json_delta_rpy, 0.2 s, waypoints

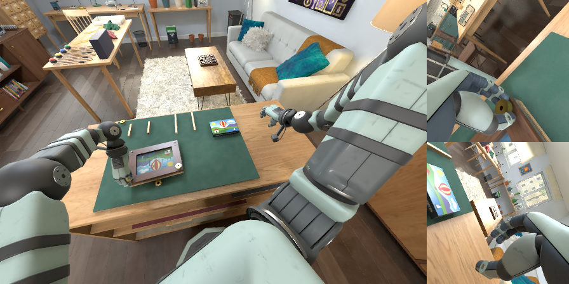R 368 -495 161, 30 -28 -91, 94 -8 33, 39, tips 13 13 105, 20 65 105, 5 65 106, -8 34 55. L 497 111 59, 0 0 -100, 96 -29 0, 18, tips 12 -23 104, 20 -52 106, 5 -56 105, -8 -36 47. Base. Head -34 52. Camera 116 -44 600, 51 -34 -79, -56 -83 0

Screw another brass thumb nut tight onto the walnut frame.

{"right": {"position": {"x": 0.1, "y": -0.2, "z": 0.3}, "grip": 0.49, "thumb": {"thumb_x": 0.1, "thumb_y": -0.7, "thumb_z": 0.0}, "index": {"index_x": 0.9, "index_y": 0.1, "index_z": 0.0}, "middle": {"middle_x": 0.0, "middle_y": -0.4, "middle_z": 0.0}, "ring": {"ring_x": 0.0, "ring_y": 0.0, "ring_z": 0.1}}, "left": {"position": {"x": 0.6, "y": -2.8, "z": 0.0}, "rotation": {"roll": 0.5, "pitch": -0.2, "yaw": -16.3}, "grip": 0.05, "thumb": {"thumb_x": 0.0, "thumb_y": -3.5, "thumb_z": -0.5}, "index": {"index_x": -0.5, "index_y": 2.5, "index_z": -0.5}, "middle": {"middle_x": 0.0, "middle_y": 2.5, "middle_z": -0.5}, "ring": {"ring_x": 0.0, "ring_y": 1.7, "ring_z": 1.4}}, "base": {"forward": -0.3, "left": -0.8, "turn_left": 0.0}}
